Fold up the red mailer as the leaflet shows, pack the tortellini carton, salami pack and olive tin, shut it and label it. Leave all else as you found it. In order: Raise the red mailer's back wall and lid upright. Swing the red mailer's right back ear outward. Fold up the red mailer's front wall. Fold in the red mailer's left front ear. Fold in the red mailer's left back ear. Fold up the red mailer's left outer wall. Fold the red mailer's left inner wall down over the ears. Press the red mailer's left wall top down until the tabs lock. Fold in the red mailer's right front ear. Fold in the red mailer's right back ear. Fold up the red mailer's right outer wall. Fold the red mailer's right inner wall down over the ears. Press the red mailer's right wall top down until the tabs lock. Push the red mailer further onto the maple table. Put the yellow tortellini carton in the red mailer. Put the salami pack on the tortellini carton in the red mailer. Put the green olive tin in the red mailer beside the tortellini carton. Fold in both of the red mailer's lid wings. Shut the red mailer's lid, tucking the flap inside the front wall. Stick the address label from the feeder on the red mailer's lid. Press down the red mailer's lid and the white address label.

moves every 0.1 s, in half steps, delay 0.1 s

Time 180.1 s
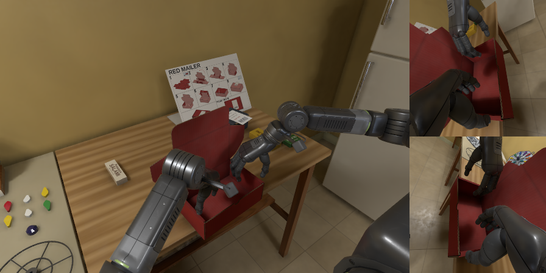C535 R535636392500600500401500488061t515509624i521585625m504585626r487585622l473588609e635594394 L500636368491600500454496411060t515490625i521414626m504416625r488414621l472412609e459610281

R499496487500510500500 L511496494500488497500t500504500i500499500m500498500
R497496472500522500500 L523496489501474496500i500497500
R496498465500528500500 L530496487501468493500
R495500463500528500500 L531498486501466493500
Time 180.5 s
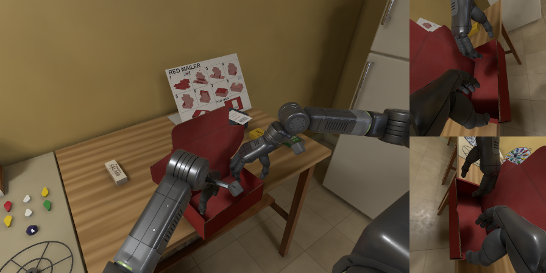C535 R534636388501600500400501498061t515509624i521585625m504585626r487585622l473588609e635595393 L503636367494600500465497406060t515490624i521415625m504416625r487414621l472412609e461613280

R495516469500526500500 L531506489501466493500t500501500
R493536473501524501500 L531518492501468493500
R493556484501516501500 L521546496500476494500
R494566497 L508574500500488497500
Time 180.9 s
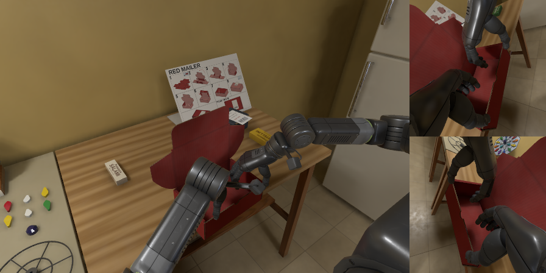C535 R533641382500600500401500517061t515509624i521585625m504585626r487585622l473588609e634601391 L509639365500600500489500401060t515491625i521416625m504415625r487414621l472412609e466619279

R493556510500502500500 L494570508500496500500
R486534520 L484548518
R477512525500502500500 L476520527
R474504528500502500500 L470506532501504499500
